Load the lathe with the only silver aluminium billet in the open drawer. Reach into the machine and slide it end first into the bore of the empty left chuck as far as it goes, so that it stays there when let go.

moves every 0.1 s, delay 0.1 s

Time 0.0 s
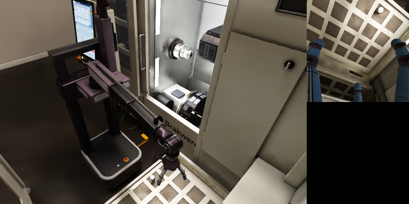C539 R524741392500600500574500568142t500418647i571541647m429541647e509680412

hold
R498500505499502499500t500506500i495497500m505497500
R494500512497504498500t500512500i490494500m510494500
R489499524495508495500t500511500i490494500m510494500
R483498534493511493500t500509499i491495499m509495499
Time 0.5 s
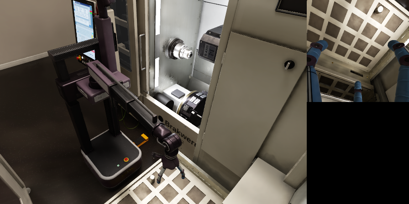C539 R523741395501600498576500565130t500427647i563536647m437536647e508680415

R480498541492514492500t500506500i491495500m509495500
R478497543491515491500t500505500i490495500m510495500
R478496543491515490500t500506500i490494500m510494500
R477495543492515489500t500507500i490494500m510494500
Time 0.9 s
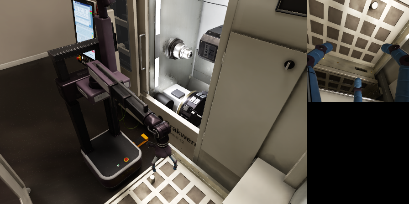C539 R516740409510599487586498552108t500435647i552530647m448530647e496680434

R477493543493515489500t500508500i490494500m510494500
R476492543493514488500t500508500i490494500m510494500
R476491542493514488500t500508500i490494500m510494500
R475491542494514487500t500508500i496498500m504498500
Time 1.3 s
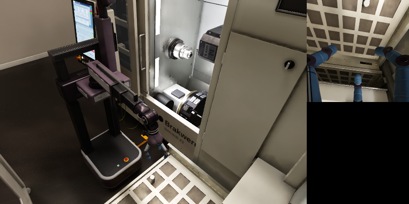C539 R508738424521594474593489535083t500445647i541523647m459523647e482680456

R478491538495512489500t500509500i496497500m504497500
R482492531497510491500t500510500
R489495519498506494500t500503500i493496499m507496499
R494497509t500515497i479488493m521488493
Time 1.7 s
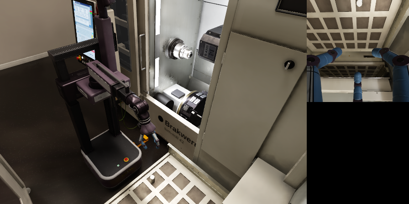C539 R501735437529589465595478522068t500456647i536520647m464520647e468680476

Rt500504500i500501500m500501500
R500500500i505503501m495503501
R500501500500500500500
hold
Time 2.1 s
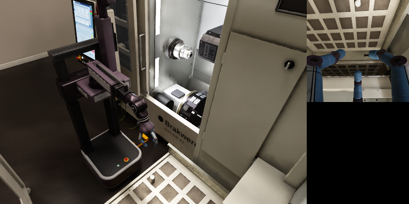C539 R500734438530589465595477521059t500461647i532518646m468518646e466679479

R500501500
R500503500e500503500
R500508499e500508500
R500513500e500513500
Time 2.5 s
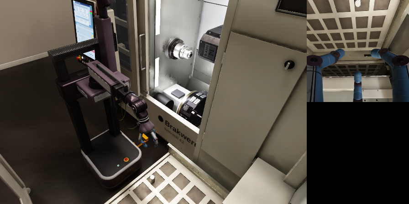C539 R500735438530589464595477521063t500460647i534520646m466520646e466680479

R500517500e500517500
R500521500e500521500
R500525500e501524499
R500529500e501526498
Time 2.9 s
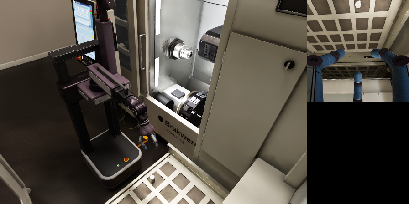C539 R500741438530589464595477521063t500460647i534520646m466520646e466686479

R500533500e503527497
R500534500e503527497
R500531500e502526498
R500531500e501526499
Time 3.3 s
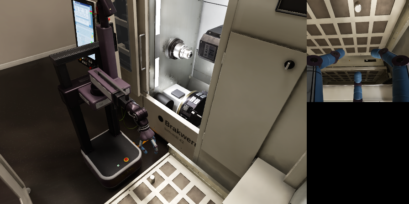C539 R500752438529589466595478521063t500460647i534520646m466520646e466695479

R500532500e501526499
R500532500e501526499
R500531499e501526499
R500531500e500526500
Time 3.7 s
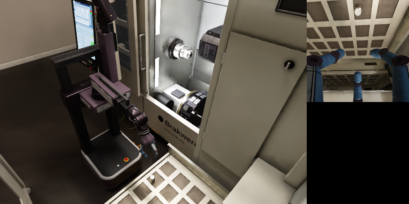C539 R500763438529589466595478521063t500460647i534520646m466520646e466708478

R500531500e500526500
R500532500e501526500
R500532500e501526499
R500532500e501526499
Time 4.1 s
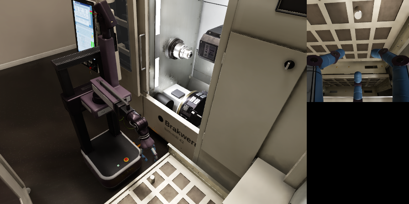C539 R500773438529589466595478521063t500460647i534520646m466520646e466718478

R500530500e500526500
R500531500e500526500
R500531500e500526500
R500531500e501526499
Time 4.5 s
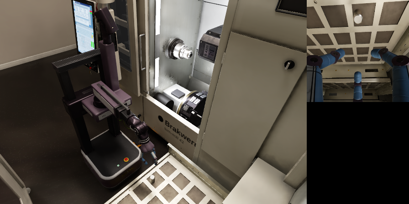C539 R500782438529589466595477521063t500460647i534520646m466520646e466725479

R500531500e500526500
R500532500e501526499
R500531500e501526499
R500532500e501526499
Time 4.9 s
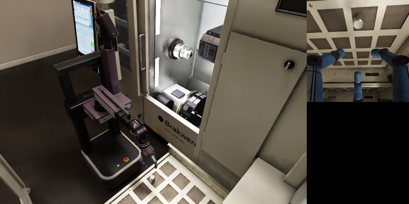C539 R500792438529589466595478521063t500460647i534520646m466520646e466735479

R500530500e500526500
R500532500e501526499
R500531500e500526500
R500531500e500526499
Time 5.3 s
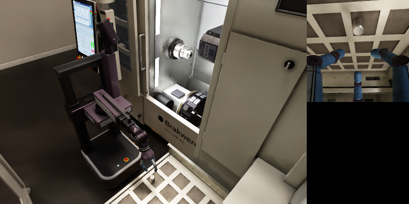C539 R500803438529589466595478521063t500460647i534520646m466520646e466748479

R500530500e500526500
R500530500e500526500
R500529500e500526500
R500526500e499526501
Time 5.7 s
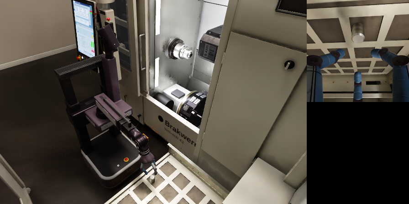C539 R500813438529589465595477521063t500460647i534520646m466520646e466758479

R500522500e498523502
R500516500e499517501
R500510500e500510500
hold
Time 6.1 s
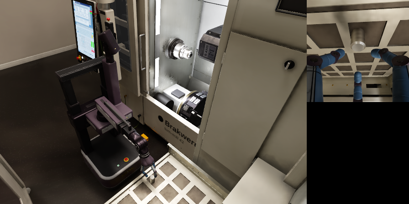C539 R500819438530589464595477521063t500460647i534520646m466520646e466765479

hold
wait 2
R500504500e500504500
R500512500e500512500
R500521499e500520499
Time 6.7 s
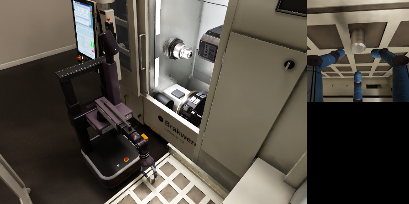C539 R500820438530589464595477521063t500460647i534520646m466520646e466767479

R500527499e501525499
R500528500e500527499
R500524500e500524501
R500515500e500515501
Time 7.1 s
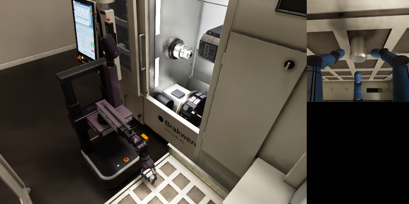C539 R500830438530589465595477521063t500460647i534520646m466520646e466776479

hold
hold
hold
hold
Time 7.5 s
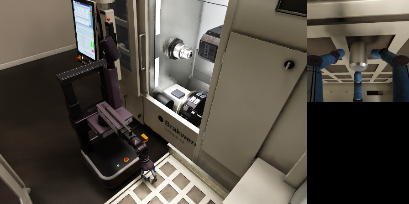C539 R500832438530589464595477521063t500460647i534520646m466520646e466778479

Rt500501500i499500500m501500500
Rt500505500i496498500m504498500
hold
Rt500505500i496498500m504498500
Rt500505500i496498500m504498500
Rt500505500i496498500m504498500
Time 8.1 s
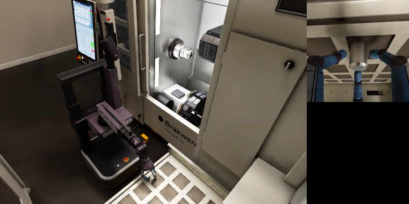C539 R500832438530589464595477521054t500465647i531518646m469518646e466778479

Rt500505500i496498500m504498500
Rt500505500i496498500m504498500
Rt500505500i496498500m504498500
Rt500505500i496497500m504497500
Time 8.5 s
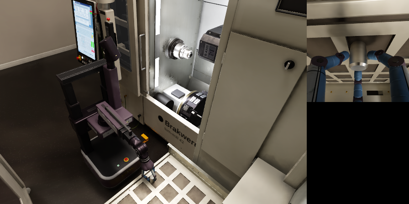C539 R500832438530589464595477521044t500471647i526516646m474516646e466778479

Rt500501500i496497500m499500500
Rt500506498i494496498m506496498
Rt500514494i485491492m517490492
Rt500517493i482489491m521488490
Rm519489491
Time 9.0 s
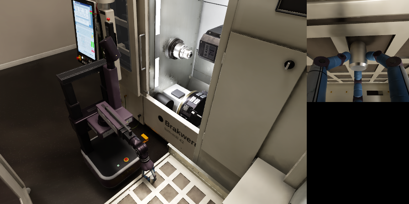C539 R500832438530589464595477521037t500475646i523514646m476514646e466778479

Rt500515494m518490492
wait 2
R500499500
R500496500e499497501
R500491500e499492501
R500485500t500516493i481489491e499485501
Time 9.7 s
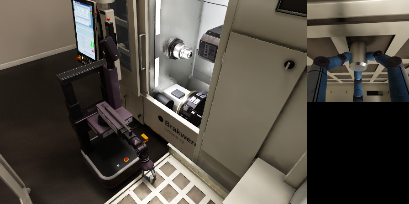C539 R500832438530589465595477521037t500475646i523514646m477514646e466777479

R500479500t500518492i478488489m520488490e499480501
R500473500t500516493i481489491m517489492e499476502
R500468500t500518492i479487489m520488490e497473503
R499466501t500520491i476486487m523487489e497473504
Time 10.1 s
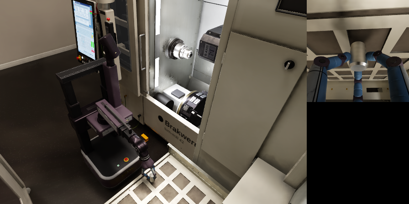C539 R500825438530589464595477521036t500475646i523514646m477514646e466771479

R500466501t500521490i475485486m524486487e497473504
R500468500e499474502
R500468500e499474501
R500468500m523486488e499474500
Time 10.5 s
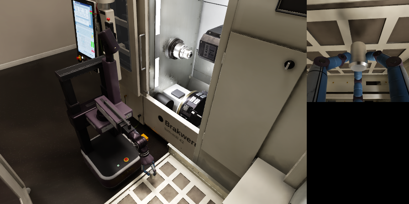C539 R500813438531588463595476522036t500475646i523514646m477513645e465758480

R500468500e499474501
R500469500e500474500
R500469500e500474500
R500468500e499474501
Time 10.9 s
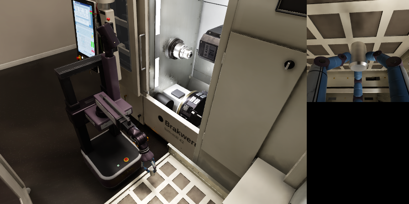C539 R500805438531588463595476522036t500475646i523514646m477513645e465751480

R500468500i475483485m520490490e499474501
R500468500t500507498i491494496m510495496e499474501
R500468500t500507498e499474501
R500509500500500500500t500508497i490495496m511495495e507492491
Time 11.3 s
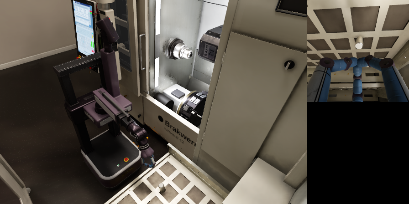C539 R500795438531588463595476522000t500492639i506503637m494503638e465741480

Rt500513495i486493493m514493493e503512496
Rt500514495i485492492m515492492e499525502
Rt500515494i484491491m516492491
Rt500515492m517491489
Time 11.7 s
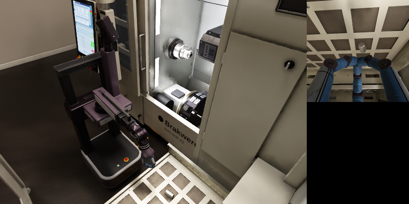C539 R500796438530588464595477521000t500493643i505503640m494502641e466742479

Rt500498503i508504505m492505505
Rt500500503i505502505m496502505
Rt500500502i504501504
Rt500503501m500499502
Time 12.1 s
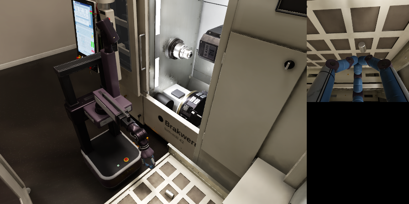C539 R500797438531588463595476522003t500492646i509505645m491505645e465743480

R501500499501501500500t500491500i504502500m496502500
R503501497502504499500t500486500i509505500m491505500
R507502493505509498500t500481499i513508500m487508499
R511504490507513497500t500482500i515509500m485509500
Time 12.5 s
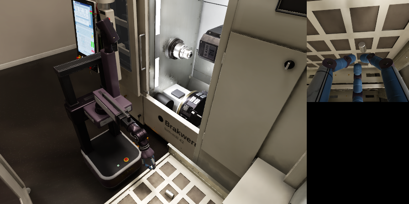C539 R501797438530588463595475519017t500483647i515508646m485508647e466743480

R514505487509517497500t500482500i516510500m484510500
R515505487510519497500t500482500i516510500m484510500
R515504487510519497500
R514504487510519497500
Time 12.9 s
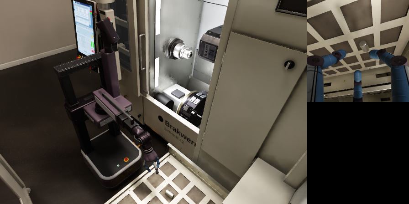C539 R505799433527591467595470495061t500461647i533519647m467519647e472743473

R514504487510519497500
R515504487509520498500
R515504487509520498500
R515504487509520498500
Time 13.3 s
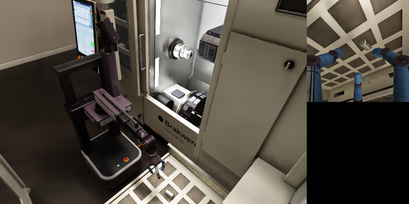C539 R511800429522593472590469469070t500457647i537521646m463521646e479743466

R515504487509520498500
R515503487508520499500
R515503487508520499500
R514503487508520500500
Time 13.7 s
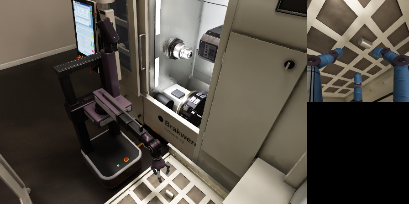C539 R516802424518596477578472444070t500457647i537522646m463521646e488743458

R514503487508520500500
R515503488507520500500
R515502487507520500500
R515502488507521500500
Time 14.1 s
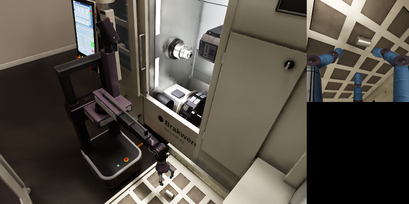C539 R521803420513598483561478424070t500457647i537522646m463521646e496743450

R515502487507521501500
R515502488506521501500
R515502488506521502500
R515501488506521502500
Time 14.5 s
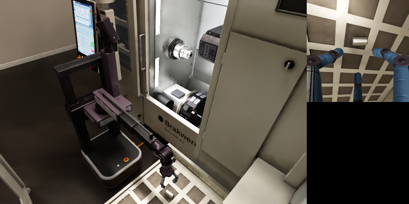C539 R527804415508599489535487407070t500457647i537522646m463521646e506743440

R515501488506521502500
R515501488505520502500
R515501488505521502500
R515500488505521503500
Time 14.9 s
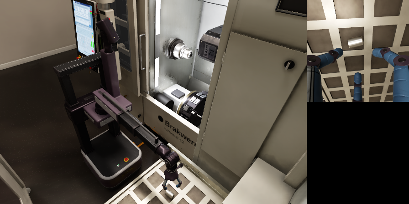C539 R532804411503600494514493401070t500457647i537522646m463521646e512743434

R514500488504520503500
R511500491503516503500
R508500494502511502500
hold
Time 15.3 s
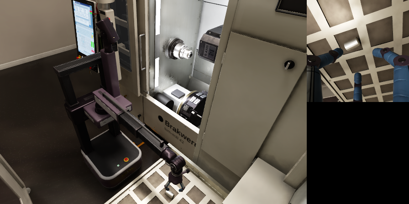C539 R536804407499600499490498401070t500457647i537522646m463521646e520743427

hold
hold
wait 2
R500501499
R500506499e500506499
